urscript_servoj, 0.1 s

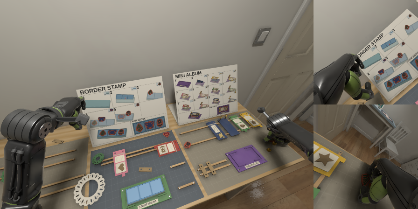R joints 54 52 -68 45 -140 61 -93, 516 -625 -4, 0 0 -100, 19 -98 0, 23, tips 16 20 106, 17 73 107, 6 44 72, -10 40 64, -22 40 58. L joints 20 27 2 137 19 -98 21, 463 278 252, 34 3 -94, -94 -8 -34, 27, tips 16 -18 106, 16 -76 108, 6 -44 74, -10 -40 66, -22 -39 59. Torso joints 457. Base. Camera 106 -2 632, 74 0 -67, -1 -100 0
servoj([0.9416, 0.9103, -1.1928, 0.7834, -2.4450, 1.0700, -1.6274]) # right
rq_move(193) # right
set_thumb([0.016, 0.020, 0.106]) # right
set_index([0.017, 0.073, 0.107]) # right
set_middle([0.006, 0.044, 0.072]) # right
set_ring([-0.010, 0.040, 0.064]) # right
set_little([-0.022, 0.040, 0.058]) # right
servoj([0.3472, 0.4719, 0.0343, 2.3863, 0.3256, -1.7035, 0.3598]) # left
rq_move(184) # left
set_thumb([0.016, -0.018, 0.106]) # left
set_index([0.016, -0.076, 0.108]) # left
set_middle([0.006, -0.044, 0.074]) # left
set_ring([-0.010, -0.040, 0.066]) # left
set_little([-0.022, -0.039, 0.059]) # left
set_torso([0.457])
set_base([0.000, 0.000, 0.0000])

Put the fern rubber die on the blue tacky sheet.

servoj([0.9439, 0.9127, -1.1928, 0.7875, -2.4424, 1.0748, -1.6301]) # right
rq_move(233) # right
set_thumb([0.016, 0.023, 0.106]) # right
set_index([0.017, 0.069, 0.107]) # right
set_middle([0.006, 0.044, 0.069]) # right
set_ring([-0.010, 0.040, 0.062]) # right
set_little([-0.021, 0.040, 0.056]) # right
rq_move(183) # left
set_thumb([0.017, -0.017, 0.106]) # left
set_index([0.017, -0.076, 0.108]) # left
set_little([-0.021, -0.039, 0.059]) # left
